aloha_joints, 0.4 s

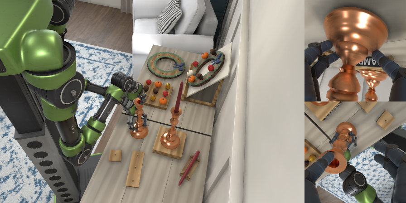R joints -43 -9 130 -10 -83 -168, 368 -2 302, -1 -2 -100, -88 -47 1, 72, tips 0 -47 145, 12 41 147, -12 41 146. L joints -14 -17 84 10 -17 -134, 407 47 42, 17 -63 -76, 91 39 -12, 64, tips 0 39 145, 12 -47 146, -12 -37 147. Torso joints 798. Base. Camera 219 -778 1279, 19 62 -76, 97 -24 5
[-0.244, -0.305, 1.465, 0.182, -0.299, -2.342, 0.51, 0.000, 0.039, 0.145, 0.012, -0.047, 0.146, -0.012, -0.037, 0.147, -0.746, -0.152, 2.263, -0.181, -1.444, -2.929, 0.57, 0.000, -0.047, 0.145, 0.012, 0.041, 0.147, -0.012, 0.041, 0.146, 0.798, 0.000, 0.000, 0.000]

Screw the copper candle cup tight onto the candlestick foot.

[-0.244, -0.301, 1.438, 0.170, -0.276, -2.340, 0.39, 0.000, 0.036, 0.145, 0.012, -0.038, 0.147, -0.012, -0.034, 0.147, -0.875, -0.084, 2.189, -0.261, -1.480, -2.818, 0.54, 0.000, -0.043, 0.145, 0.012, 0.042, 0.146, -0.012, 0.042, 0.146, 0.797, 0.000, 0.000, 0.000]
